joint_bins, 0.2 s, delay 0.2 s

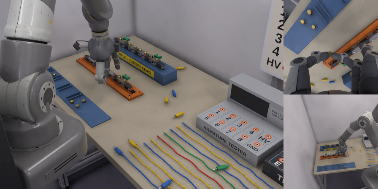R joints -22 30 2 114 -10 38 -16, 524 208 878, 5 3 -100, 86 50 6, 6, tips 0 -17 159, 30 96 176, 0 12 161, -30 96 176. Torso joints 748. Camera -289 -621 1557, 65 52 -55, 61 -79 -3

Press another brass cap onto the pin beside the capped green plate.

127 143 128 104 125 139 125 0 128 128 128 128 128 128 128 128 128 128 128 128 128
